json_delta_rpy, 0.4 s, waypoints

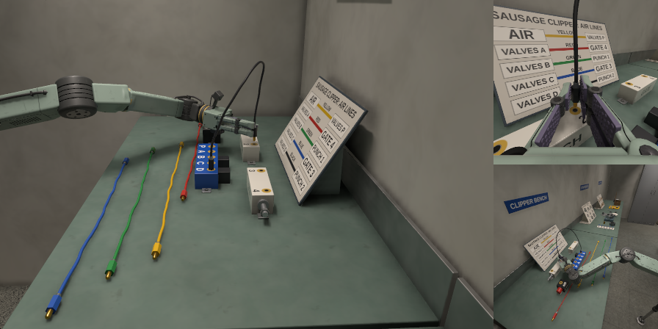R 1044 72 100, 81 -57 -8, -58 -82 2, 14. Base. Camera 934 -1074 452, 8 92 -38, 100 -8 2

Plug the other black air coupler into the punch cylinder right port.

{"arm": {"position": {"x": -0.4, "y": -0.8, "z": -14.2}, "grip": 0.00}, "base": {"forward": 0.1, "left": 0.0, "turn_left": 0.0}}
